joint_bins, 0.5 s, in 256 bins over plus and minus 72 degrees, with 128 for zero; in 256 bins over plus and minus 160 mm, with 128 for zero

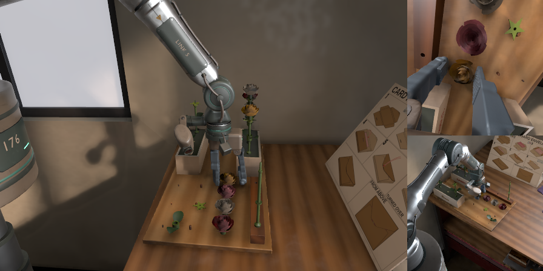R joints -1 72 72 0 35 -80, 682 8 855, 0 0 -100, -99 16 0, 54. Torso joints 378. Base. Camera 630 -675 1302, 2 91 -41, 100 -4 -4

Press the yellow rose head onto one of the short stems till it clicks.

128 128 127 128 129 128 95 128 128 128 128
